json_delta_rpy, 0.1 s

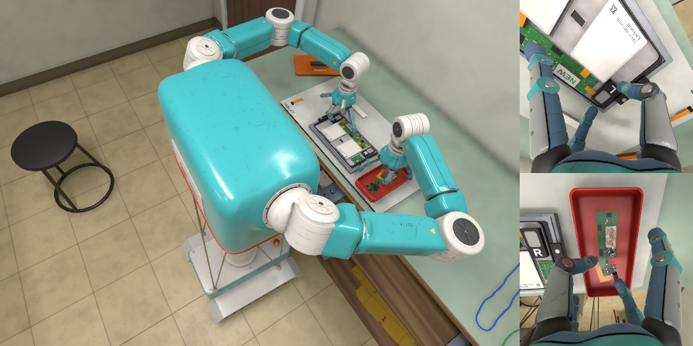R 441 -183 68, 4 -6 -100, -68 -73 2, 39, tips 0 -26 123, 75 0 122, 0 26 124, -75 0 121. L 465 96 53, 1 1 -100, -100 -4 -1, 44, tips 0 29 123, 93 0 112, 0 -28 123, -96 0 109. Base. Camera -171 -426 889, 27 44 -85, 88 -48 3

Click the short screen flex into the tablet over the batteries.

{"right": {"position": {"x": 2.5, "y": 23.4, "z": -0.8}, "rotation": {"roll": -0.3, "pitch": 0.2, "yaw": -2.6}, "grip": 0.19}, "left": {"position": {"x": -4.0, "y": 8.8, "z": 6.6}, "grip": 0.39}}
